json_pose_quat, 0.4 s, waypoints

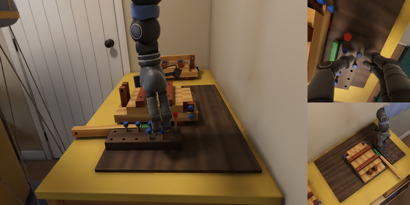R 686 -458 93, 5 -9 -100, 3 -100 9, 24, tips 0 -24 177, 15 22 178, -15 23 178. Base. Camera 605 -980 394, 12 91 -40, 98 -17 -8
{"arm": {"position": [0.686, -0.458, 0.093], "rotation": [0.043, 0.999, 0.018, 0.023], "gripper": 0.024, "thumb": [0.000, -0.024, 0.177], "index": [0.015, 0.022, 0.178], "middle": [-0.015, 0.023, 0.178]}, "base": [0.000, 0.000, 0.000]}

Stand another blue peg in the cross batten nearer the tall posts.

{"arm": {"position": [0.685, -0.458, 0.079], "rotation": [0.043, 0.999, 0.015, 0.023], "index": [0.015, 0.022, 0.179]}}
